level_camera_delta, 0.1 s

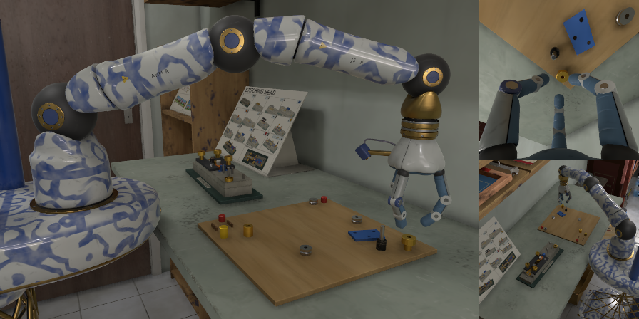R 308 273 656, -1 100 0, 79 1 62, 37, tips 0 -27 147, 23 13 147, -23 13 146. Base. Camera 351, 0 24 97, 100 1 0

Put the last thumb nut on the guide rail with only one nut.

R501510501500499499500t500500500i500500500m500500501
